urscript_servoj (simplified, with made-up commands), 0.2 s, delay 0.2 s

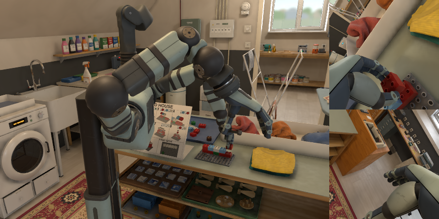R joints 170 59 50 103 84 -19 -53, 435 -357 441, 0 0 -100, 100 0 0, 81, tips 13 -10 103, 18 89 104, 3 90 105, -11 90 102. L joints 119 -11 -8 105 24 -3 72, 494 319 72, 0 0 -100, -36 -93 0, 26, tips 13 -19 104, 19 -58 105, 5 -58 105, -8 -35 47. Torso joints 796. Base. Camera 311 -975 701, -12 94 -31, 99 12 -2
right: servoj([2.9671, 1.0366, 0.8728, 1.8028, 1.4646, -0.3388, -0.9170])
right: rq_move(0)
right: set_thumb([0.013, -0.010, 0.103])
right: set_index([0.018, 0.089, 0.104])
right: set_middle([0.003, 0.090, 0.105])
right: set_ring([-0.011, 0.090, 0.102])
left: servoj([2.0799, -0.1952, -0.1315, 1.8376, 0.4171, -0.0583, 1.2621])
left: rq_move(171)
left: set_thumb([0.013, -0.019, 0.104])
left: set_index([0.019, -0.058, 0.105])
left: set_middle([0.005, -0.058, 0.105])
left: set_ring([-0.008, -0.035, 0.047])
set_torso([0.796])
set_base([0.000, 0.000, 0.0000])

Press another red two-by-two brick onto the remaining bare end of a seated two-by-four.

left: servoj([2.0498, -0.1939, -0.1271, 1.8231, 0.4199, -0.0530, 1.2700])
left: rq_move(217)
left: set_thumb([0.014, -0.036, 0.100])
left: set_index([0.019, -0.049, 0.103])
left: set_middle([0.005, -0.050, 0.102])
left: set_ring([-0.008, -0.036, 0.047])
set_base([0.000, 0.000, -0.0001])
